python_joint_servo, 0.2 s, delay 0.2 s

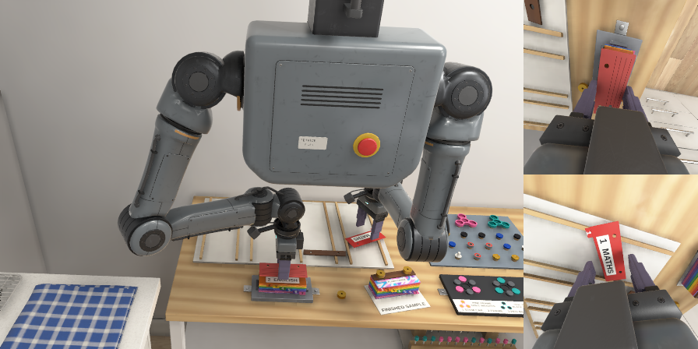R joints -11 0 -1 100 -3 -88 67, 369 -235 816, 2 1 -100, -89 -45 -2, 62. L joints -15 25 -55 118 -21 -89 -10, 139 48 846, 2 0 -100, -100 -1 -2, 49. Torso joints 558. Base. Camera -809 143 1692, 86 -2 -51, 0 -100 5
right.servo_j([-0.193, -0.001, -0.015, 1.746, -0.052, -1.536, 1.167])
right.gripper.move(0.062)
left.servo_j([-0.262, 0.440, -0.966, 2.068, -0.360, -1.551, -0.175])
left.gripper.move(0.049)
torso.move(0.558)
base.move(0.000, 0.000, 0.000)

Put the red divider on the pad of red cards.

right.servo_j([-0.182, 0.003, -0.018, 1.660, -0.046, -1.461, 1.165])
left.servo_j([-0.228, 0.451, -1.002, 2.013, -0.354, -1.500, -0.148])
left.gripper.move(0.044)
